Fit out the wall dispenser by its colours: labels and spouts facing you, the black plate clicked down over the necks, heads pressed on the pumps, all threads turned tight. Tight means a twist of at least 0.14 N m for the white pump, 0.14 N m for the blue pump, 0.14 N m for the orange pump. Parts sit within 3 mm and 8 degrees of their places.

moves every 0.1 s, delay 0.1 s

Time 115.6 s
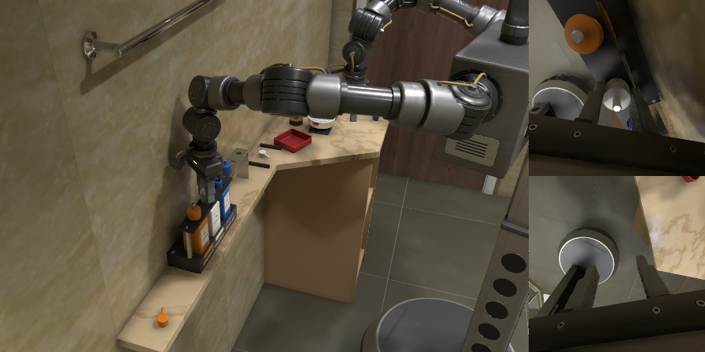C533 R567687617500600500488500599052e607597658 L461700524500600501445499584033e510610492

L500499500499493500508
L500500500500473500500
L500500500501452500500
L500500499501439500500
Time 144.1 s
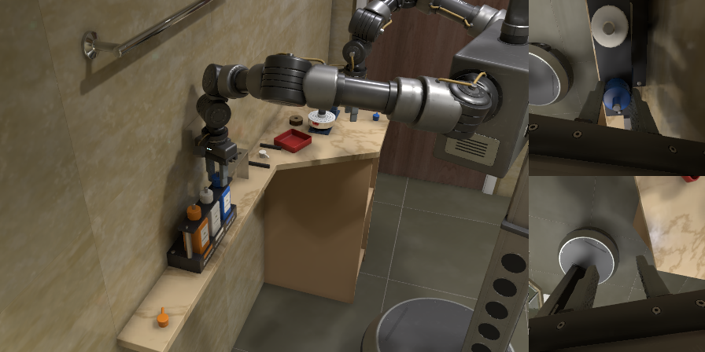C533 R567687617500600500488500599052e607597658 L467700542500600500427500568033e510609503

L500500500500516500500
hold
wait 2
L500500500500499500510
L500500500500493500508
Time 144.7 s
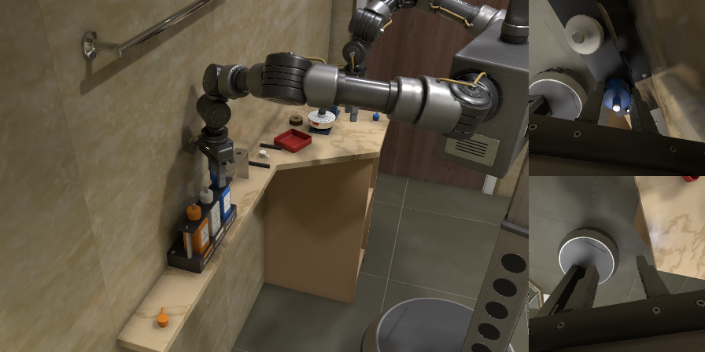C533 R567687618500600500488500599052e607597658 L467700542500600500445500584033e510608503

L500500500500473501500
L500500500500451501500
L500500500500440500500
L500500500500437500500
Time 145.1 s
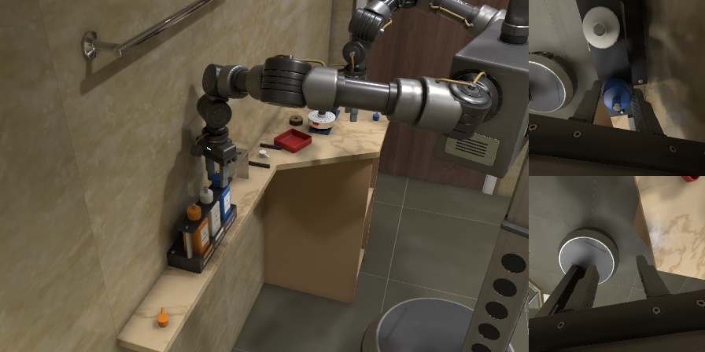C533 R567687618500600500488500599052e607597658 L467700542500600500420499560041e510610502

L501500500500436500500e499507500
L501500500500436500500e500500500
L500499500501437500500
L500499500501436500500e500500501
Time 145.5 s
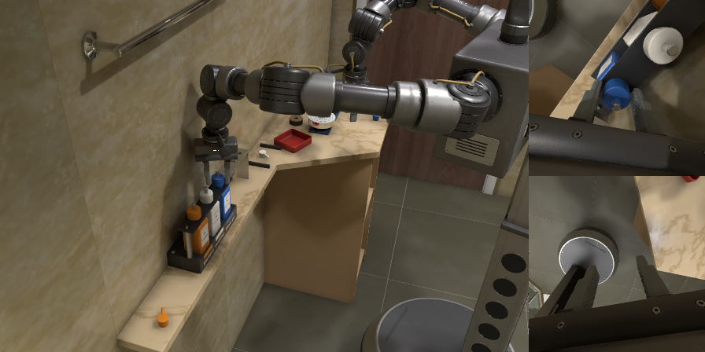C533 R567687618500600500488500599052e607597658 L467700542500600500403500476041e509613502

L500500499500436500500e500500501
L501500500500436500500e500499502
L501500501501437500500
L501499500501441500500e500504498
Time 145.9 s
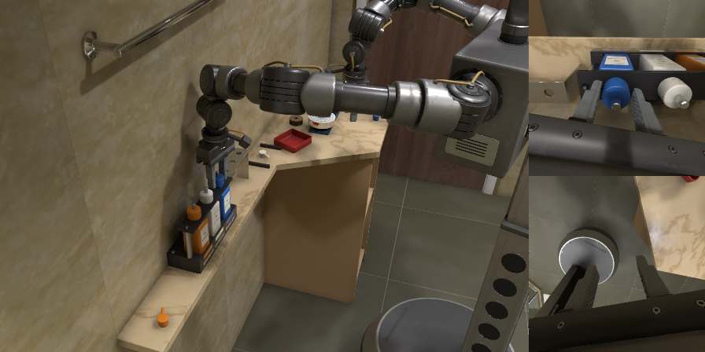C533 R567687617500600500488500599052e607597658 L467700542500600500458499409041e509613502

L500500499500461500500
L500500500500484500500
L500499501500497500500
hold
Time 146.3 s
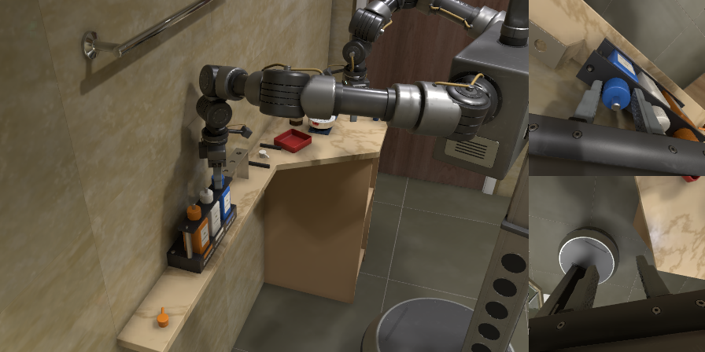C533 R567687617500600500488500599052e608597658 L467700542500600500513500401041e509615502

hold
L500500500500502500486
L500500500500507500500
L500500500500527500500
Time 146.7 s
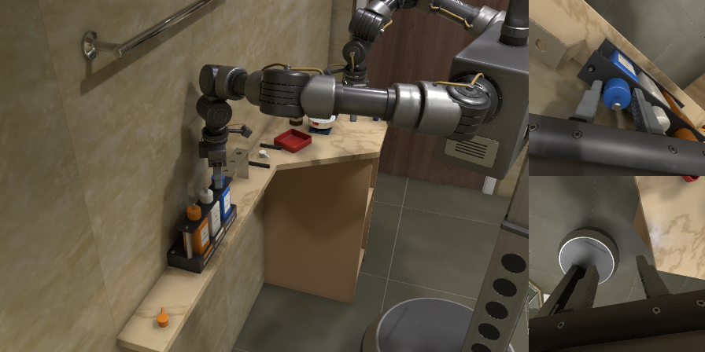C533 R567687618500600500488500599052e608597658 L467700542500600500513500401041e509615502

L500500500500549500500
L500500500500561500500
L500500500500563500500e501489502
L500500500500563500490
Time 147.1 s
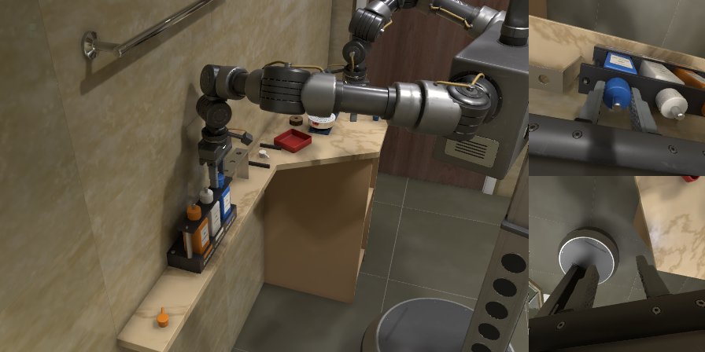C533 R567687618500600500488500599052e608597658 L467700542500600500457500410033e510613502

L500500500500563500500
L501500500499564500500
L501500500499563500500e501497500
L500500500500563500500e500501499
